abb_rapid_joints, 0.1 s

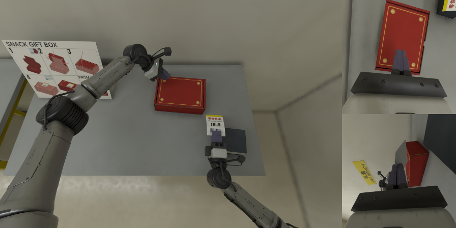R joints -16 33 -40 126 -72 -54 -9, 363 -194 137, 99 -8 -6, -7 -7 -100, 0. L joints 63 19 -69 63 -81 66 -63, 627 24 178, -5 -67 -74, -100 7 1, 0. Torso joints 430. Head 0 69. Camera 216 0 753, 36 0 -93, 0 -100 0
T_ROB_R: MoveAbsJ [-16.3,32.9,-39.8,126.1,-71.7,-53.9,-9.2], vmax, fine, tool0;
T_ROB_R: g_MoveTo 0.0;
T_ROB_L: MoveAbsJ [62.8,18.6,-68.8,62.9,-81.4,65.6,-62.7], vmax, fine, tool0;
T_ROB_L: g_MoveTo 0.0;
Set_torso [429.6];
Set_head [0.1,68.8];

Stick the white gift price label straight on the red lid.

T_ROB_R: MoveAbsJ [-7.9,28.0,-42.1,121.7,-65.3,-53.7,-16.0], vmax, fine, tool0;
T_ROB_L: MoveAbsJ [62.9,18.5,-68.8,62.7,-81.4,65.6,-62.7], vmax, fine, tool0;
Set_head [0.0,68.8];
